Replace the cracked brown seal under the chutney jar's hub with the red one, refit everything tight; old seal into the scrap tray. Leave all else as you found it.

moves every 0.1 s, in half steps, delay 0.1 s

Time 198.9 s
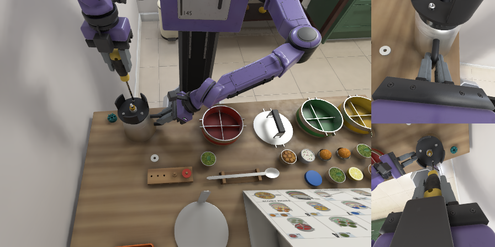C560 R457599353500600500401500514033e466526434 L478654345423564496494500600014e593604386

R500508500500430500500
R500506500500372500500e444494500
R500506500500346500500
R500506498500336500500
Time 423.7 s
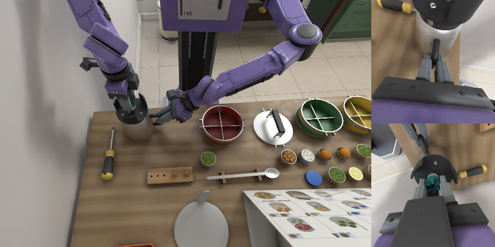C560 R457629344500600500491500400031e423547416 L477655346424564492490500600014e593602386

R500508500
R500506500
hold
hold
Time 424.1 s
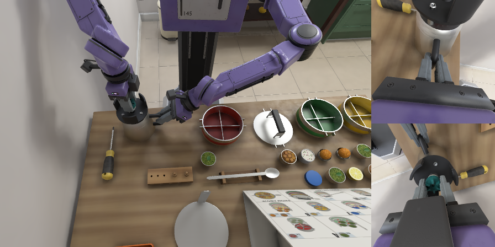C560 R457630344500600500491500400031e423547416 L477655346424565492490500600014e593602386

R500500500500548500500
R500500500500598500500
R500500500500642500500e556460504
R500500500500658500500
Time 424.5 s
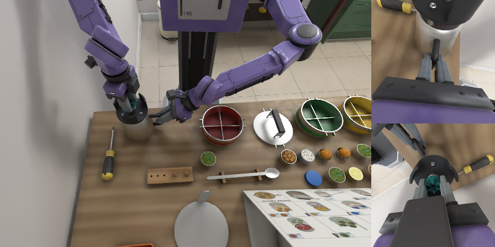C560 R457630344500600500463500407031e425545416 L477655346424565492490500600014e593602386

R500500500500662500500
R500500500500662500500
R500500500500662500500e576470503
R500500500500662500500
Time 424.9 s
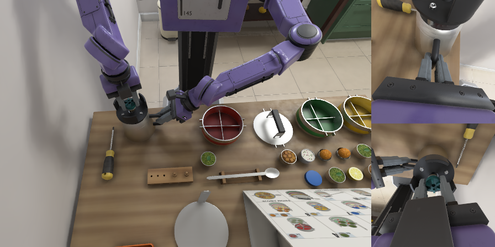C560 R457630344500600500405500470031e436539417 L477655346424565492490500600014e593602386

R500500500500662500500
R500500500500662500500
R500500500500662500500
R500500500500662500500
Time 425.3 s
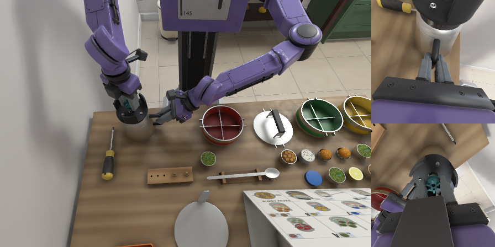C560 R457630344500600500417500556031e449535417 L477655346424565492490500600014e593602386

R500500500500662500500
R500500500500654500500
R500500500500614500500
hold
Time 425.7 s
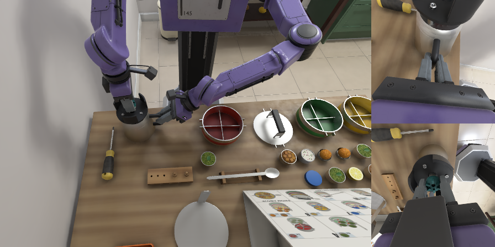C560 R457630344500600500490500599031e462534417 L477655346424565492490500600014e593602386

hold
hold
hold
hold
R500500500500450500511e470498501
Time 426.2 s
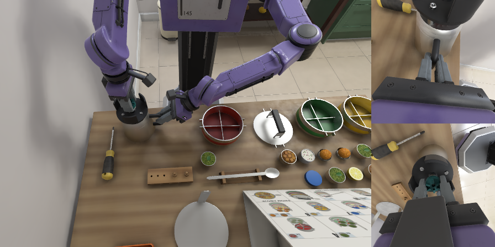C560 R457630344500600500508500600031e466535417 L477655346424565492490500600014e593602386

R500500500500400500500
R500500500500358500500
R500500500500344500500
R502500500500340500500
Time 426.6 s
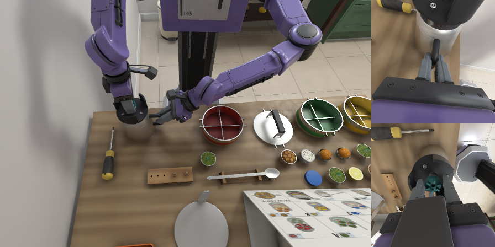C560 R457630344500600500468500595042e460534418 L477655346424565492490500600014e593602386

R502500500500338500500
R500500500500338500500
R500498500500338500500e412520495
R500498500500338500500
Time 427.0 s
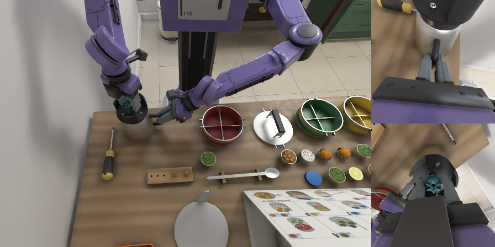C560 R457630344500600500406500535042e448535417 L477655346424565492490500600014e593602386

R500498500500338500500
R500500498500338500500
R500500500500338500500
R500500500500338500500e428546493
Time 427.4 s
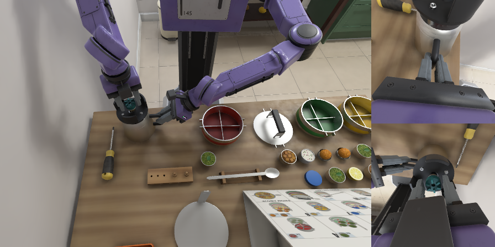C560 R457630344500600500414500449042e434540417 L477655346424565492490500600014e593602386

R500500500500346500500
R500500500500388500500
R500500500500436500500
R500500500
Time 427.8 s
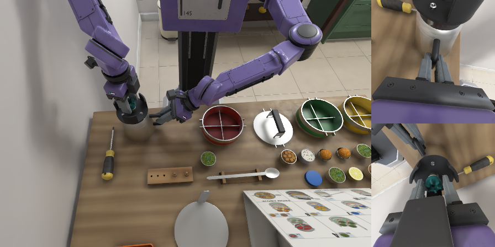C560 R457630344500600500481500402042e424546415 L477655346424565492490500600014e593602386

hold
hold
hold
R500500500500550500460
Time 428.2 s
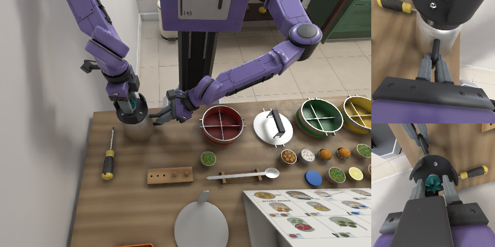C560 R457630344500600500492500400042e423547415 L477655346424565492490500600014e593602386

R502500500500600500460
R502500500500642500468e554458508
R502500500500658500500
R500500500500662500500
